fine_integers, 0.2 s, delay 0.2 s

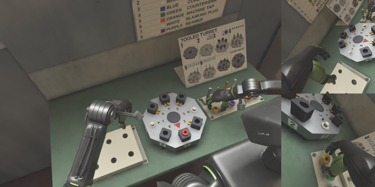R 394 -158 46, 0 -1 -100, 71 71 -1, 45, tips 15 17 124, 24 76 125, 6 77 125, -10 40 66, -21 39 60. L 380 312 276, 0 0 -100, -86 51 0, 58, tips 15 -10 125, 24 -83 126, 6 -83 125, -10 -40 66, -21 -40 59. Base. Camera -42 339 929, 61 -15 -78, -34 -93 -10
39395,-15837,4566,-12031,-29011,98,4455,1498,1711,12437,2395,7643,12539,607,7688,12493,-989,4008,6601,-2138,3879,5984,37988,31234,27612,15503,-27319,8,5820,1506,-1018,12460,2373,-8328,12554,632,-8349,12545,-984,-4014,6573,-2104,-3958,5898,0,0,0

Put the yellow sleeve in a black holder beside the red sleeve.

39477,-15785,4482,-12034,-29003,100,3916,1498,2211,12437,2395,7143,12539,607,7289,12493,-996,3999,6557,-2112,3883,5991,38007,31236,27604,15504,-27320,5,5809,1509,-1043,12460,2370,-8413,12553,628,-8434,12545,-989,-4006,6555,-2151,-3955,5835,-2,0,2
